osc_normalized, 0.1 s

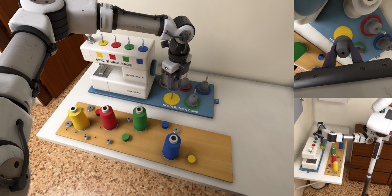R 787 -18 113, 0 0 -100, 97 -24 0, 33. Base. Camera 324 -201 588, 54 37 -76, 55 -83 -1

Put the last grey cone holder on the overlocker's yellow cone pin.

[0.000, 0.000, -0.030, 0.000, 0.000, 0.000, 0.47, 0.000, 0.000, 0.000]
